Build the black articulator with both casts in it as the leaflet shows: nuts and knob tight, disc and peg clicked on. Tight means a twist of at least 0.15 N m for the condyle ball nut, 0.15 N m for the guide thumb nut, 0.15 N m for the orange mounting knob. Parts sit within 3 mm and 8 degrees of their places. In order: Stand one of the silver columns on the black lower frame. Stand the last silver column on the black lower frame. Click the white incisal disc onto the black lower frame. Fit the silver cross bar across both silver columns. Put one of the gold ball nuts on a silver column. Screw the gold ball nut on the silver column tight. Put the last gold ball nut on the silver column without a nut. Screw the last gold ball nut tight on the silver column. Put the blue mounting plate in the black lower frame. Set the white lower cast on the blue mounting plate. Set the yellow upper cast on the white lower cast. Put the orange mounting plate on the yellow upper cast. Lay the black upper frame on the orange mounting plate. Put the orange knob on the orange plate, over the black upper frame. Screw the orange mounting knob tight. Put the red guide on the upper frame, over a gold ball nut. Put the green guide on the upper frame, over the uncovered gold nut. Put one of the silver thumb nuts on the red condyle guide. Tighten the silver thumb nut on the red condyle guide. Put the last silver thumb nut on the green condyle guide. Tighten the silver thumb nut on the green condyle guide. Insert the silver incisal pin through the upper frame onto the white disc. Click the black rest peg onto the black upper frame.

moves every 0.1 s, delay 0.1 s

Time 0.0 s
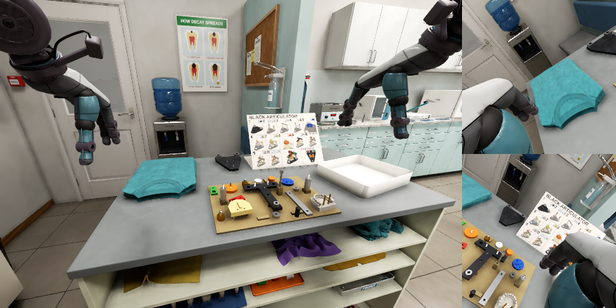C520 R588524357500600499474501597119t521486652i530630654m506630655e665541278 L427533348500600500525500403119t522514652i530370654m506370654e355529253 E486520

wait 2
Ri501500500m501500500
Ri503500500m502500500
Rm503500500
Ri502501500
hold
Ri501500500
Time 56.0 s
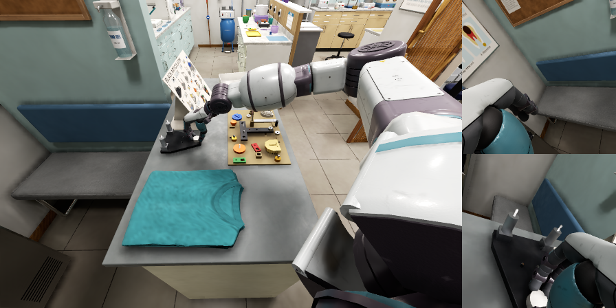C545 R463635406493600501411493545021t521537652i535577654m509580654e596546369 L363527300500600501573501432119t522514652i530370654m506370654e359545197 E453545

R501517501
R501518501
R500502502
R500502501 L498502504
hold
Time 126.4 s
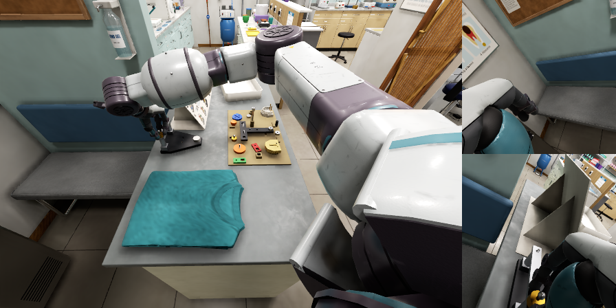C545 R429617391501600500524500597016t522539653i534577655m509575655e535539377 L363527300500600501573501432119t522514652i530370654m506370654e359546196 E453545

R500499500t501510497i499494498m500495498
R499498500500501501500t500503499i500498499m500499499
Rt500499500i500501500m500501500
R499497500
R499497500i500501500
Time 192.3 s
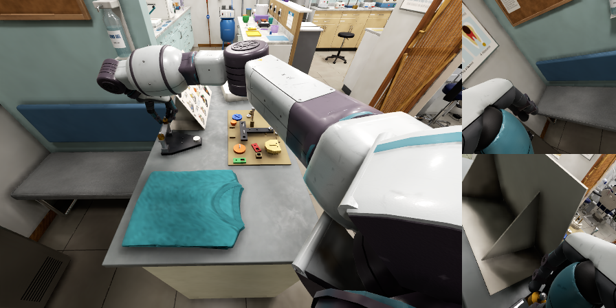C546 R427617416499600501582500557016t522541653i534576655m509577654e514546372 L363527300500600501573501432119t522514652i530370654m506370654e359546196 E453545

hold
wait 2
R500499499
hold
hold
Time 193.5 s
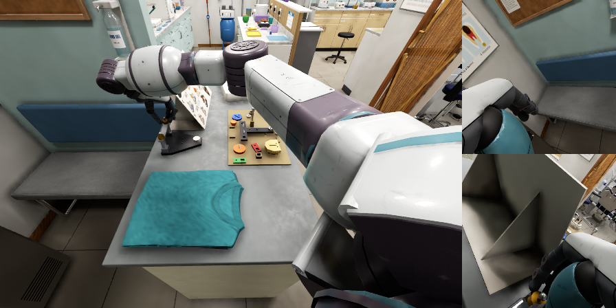C545 R427617416500600500582500557019t522539654i534578655m508579655e514546372 L363527300500600501573501432119t522514652i530370654m506370654e359546196 E453545

R500500499m500501500
R500501499499500500500t500494500i500506500m500506500
Rt500493500i499507500m500507500
Rm501505500
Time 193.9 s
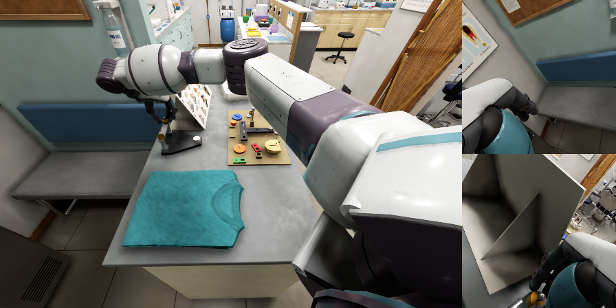C545 R427616416500600500582500557023t522537654i535580655m508581655e514545372 L363527300500600501573501432119t522514652i530370654m506370654e359546196 E453545

hold
Rt500499500m500499500
Rm500499500
R500499500i500499500
R501498500
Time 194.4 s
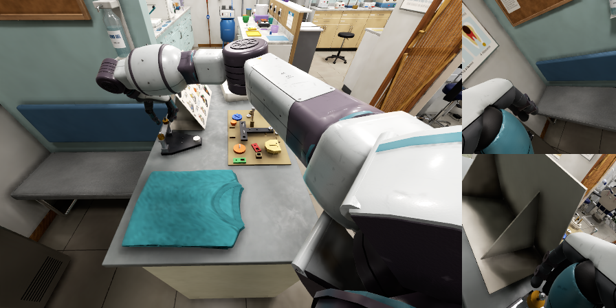C545 R427617416500600500582500557034t522531654i534585655m509585655e514545372 L363527300500600501573501432119t522514652i530370654m506370654e359546196 E453545

hold
R501498500
R500498499500495500500
R500499499500488500500
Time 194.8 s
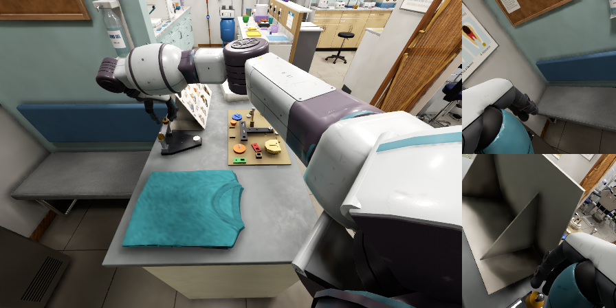C545 R428616416500600500582500557033t522531654i534584655m509585655e514545372 L363527300500600501573501432119t522514652i530370654m506370654e359546196 E453545

R501500500500478500500
R501500500500469500500e530491508
R501499500500459501500
R501499500500450501500e552489510
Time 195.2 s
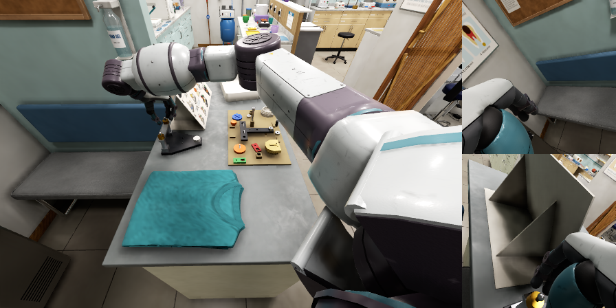C545 R428616416501600500558500582033t522531654i534584655m509585655e522543374 L363527300500600501573500432119t522514652i530370654m506370654e359546196 E453545

R502500500500445501500
R502500500500443501500e562495505
R502500500499444501500
R502499501499447502500e551496500
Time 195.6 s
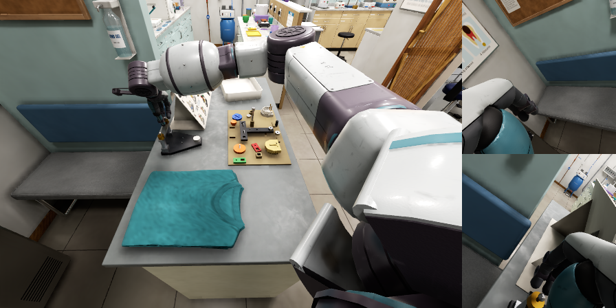C545 R428616416502600500485500599033t522531654i534584655m509585655e542540377 L363527300500600501573501432119t522514652i530370654m506370654e359546197 E453545

R502502500499451502500e541495499
R501500501499457502500
R500499501499462502500
R501500501499465502500
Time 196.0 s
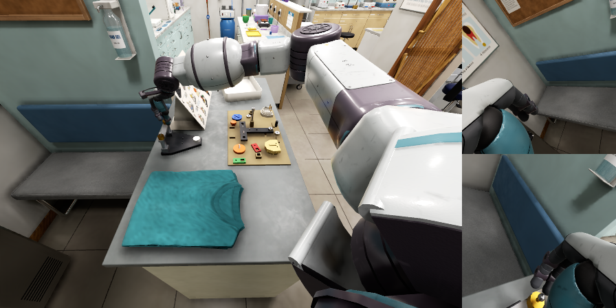C545 R428616416502600500428501570033t522531654i534584655m509585655e558538377 L362527300500600501573501432119t522514652i530370654m506370654e359546196 E453545

R501500502499467501500
R500499502499468501500e502505500
R499500501499469501500
R500500501499470501500
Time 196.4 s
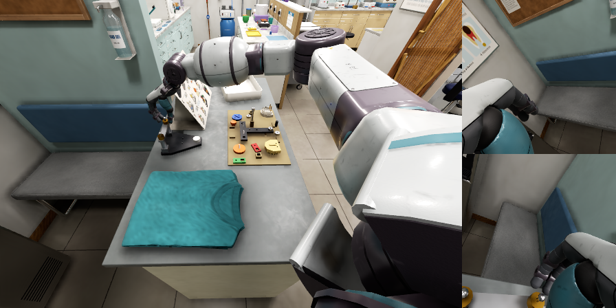C545 R428616416501600500405501530033t522531654i534584655m509585655e561540377 L363527300500600501573501432119t522514652i530370654m506370654e359546196 E453545

R500500501499470501500
R500500501499475501500
R499501500499485501500
R499500500499495500500
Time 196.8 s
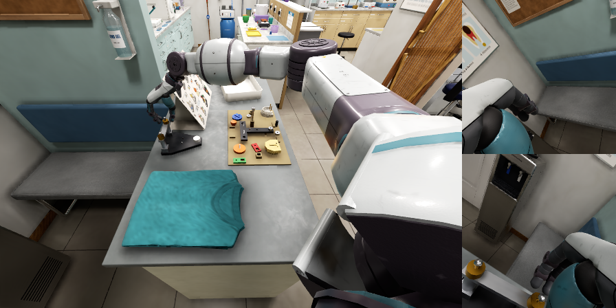C546 R428616416499600500400499493033t522531654i534584655m509585655e558546377 L363527300500600501573501432119t522514652i530370654m506370654e359546196 E453545

hold
R500499500
hold
R500502501
R500504502500500499500t500502500i500497500m500499500
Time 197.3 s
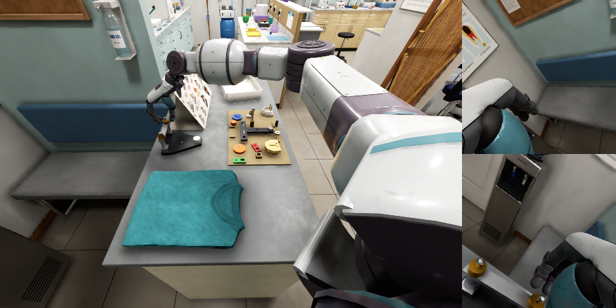C545 R428616416500600500400500491033t522531654i534584655m509585655e557547378 L363527300500600501573501432119t522514652i530370654m506370654e359546197 E453545

R501504501t500505500i500494500m500495500
R500502500t500506500i500493500m500495500
Rt500505500i500493500m500495500
Rt499505500i500493500m500495500
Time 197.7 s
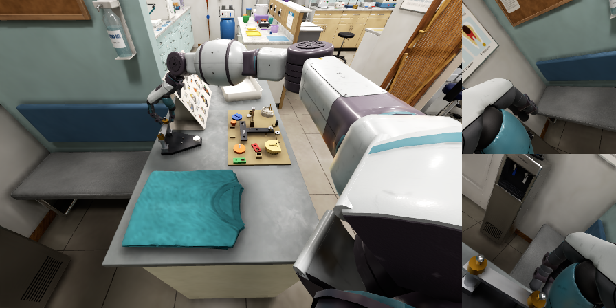C545 R429617416501600500400500491025t522535654i534579655m509581655e557547377 L363527300500600501573501432119t522514652i530370654m506370654e359546196 E453545

Rt499505500i500498499m500495500
Rt500501500i500496499m500499500
Rt501508497i499494498m500498498
Rt502514496i499491498m500494497
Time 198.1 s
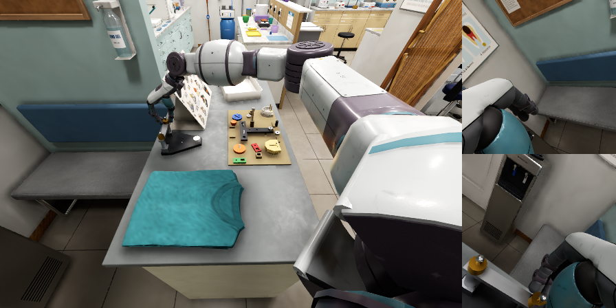C545 R428617416500600500400500491019t521537654i534576655m509578655e556547377 L363527300500600501573501432119t522514652i530370654m506370654e359546197 E453545

Rt502518495i498491497m499492497
R500499500501501500500t502517495i498491497
R500499500501509500500t502517495i498490497
R500499500500519500500t502518495m500492497
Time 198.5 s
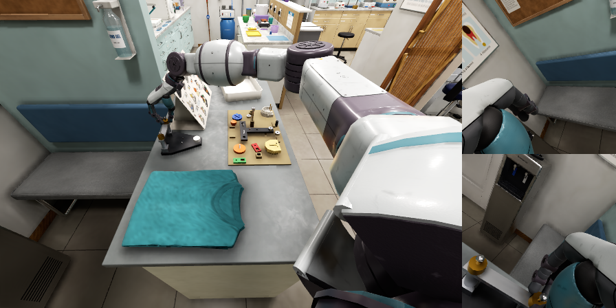C545 R428617416500600500400500492016t521539653i534574655m509577654e557547377 L363527300500600501573501432119t522514652i530370654m506370654e359546196 E453545

R500499500500526501500t502519494
R501499500500529501500m500491496
R500499499501531500500i498490496
R500499499501532500500
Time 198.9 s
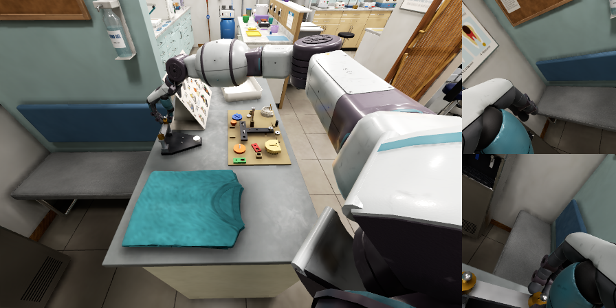C545 R428617416500600499403500524016t521540653i534574655m509577654e561543377 L363527300500600501573500432119t522514652i530370654m506370654e359546196 E453545

R499499499501533500500
R500499500501533500500
R500499499501535500500
R500499499501539500500
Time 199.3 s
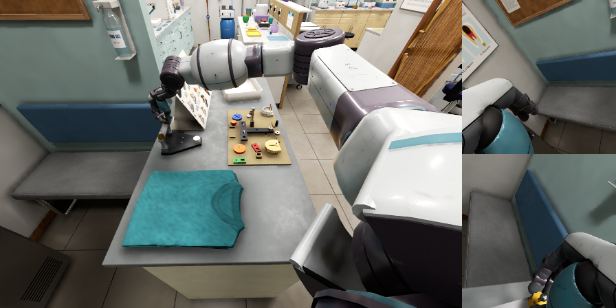C545 R428617416500600499423501564015t521540653i534573655m509577654e560541377 L363527300500600501573500432119t522514652i530370654m506370654e359546196 E453545

R499499499500544500500e471497501
R498499500500549499500
R498499500501552499500e450498499
R499501499501553498500
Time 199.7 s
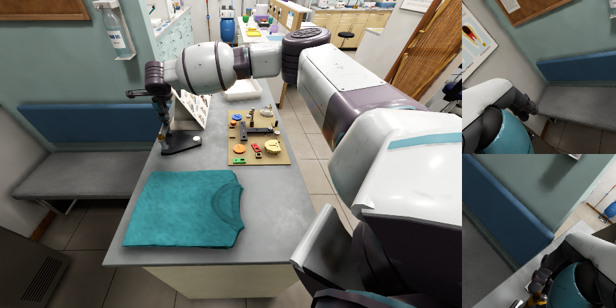C546 R428617416499600499472501596016t521539653i534573655m509577654e550541378 L362527300500600501573501432119t522514652i530370654m506370654e359546196 E453545

R499500500501554498500e442503494
R499500500500554498500
R499500499500553498500e441509489
R500500499500544498500
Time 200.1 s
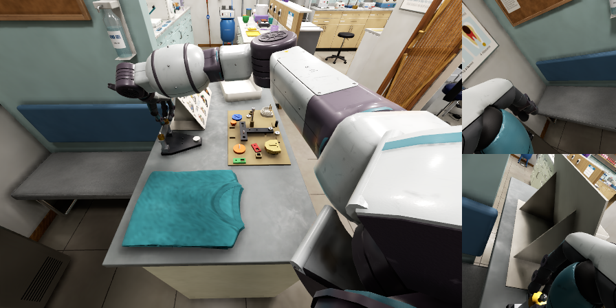C545 R428617417498600500545501589015t521539653i534573655m509577654e529543376 L362528300500600501573501432119t522514652i530370654m506370654e359546196 E453545

R499500499500533498500
R500500499499519498500t504519494
R500500498499508498500
hold
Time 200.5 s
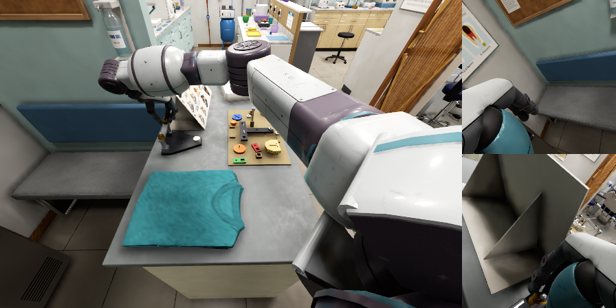C546 R428617416499600500581501558015t521539653i534573655m509577654e516546372 L363527300500600501573500432119t522514652i530370654m506370654e359546196 E453545

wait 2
Rt502510497i499494498m500495498
R501499500t500501500i500499500m500499500
Rt500499500i500501500m500501500
hold
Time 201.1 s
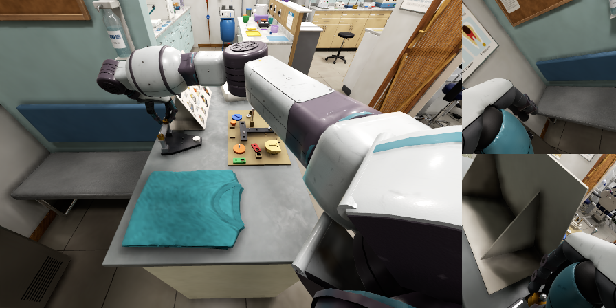C545 R428617416500600500582500557018t522538653i535574655m509578655e514546372 L363528300500600501573501432119t522514652i530370654m506370654e359546196 E453545

Rt500500499i500501500m500501500
Ri500501500m500501500
Rt500496500i500504500m500505500
Rt500492500i500511499m500508499
Rt500494500i499510499m500506499
